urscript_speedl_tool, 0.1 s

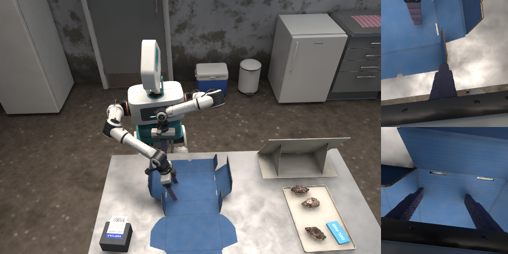R -110 1315 980, 25 97 0, -1 0 100, 100. L -173 1251 1179, 0 97 -22, -100 0 -1, 0. Base. Camera 1333, -1 66 75, 100 2 0

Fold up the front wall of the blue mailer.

speedl(in_tool([0.000, 0.000, 0.000, 0.00, 0.00, 0.00]), a=5) # right
rq_move(55) # right
speedl(in_tool([0.094, 0.000, -0.012, 0.00, 0.42, -0.07]), a=5) # left
rq_move(255) # left
set_base([0.000, 0.000, 0.00])
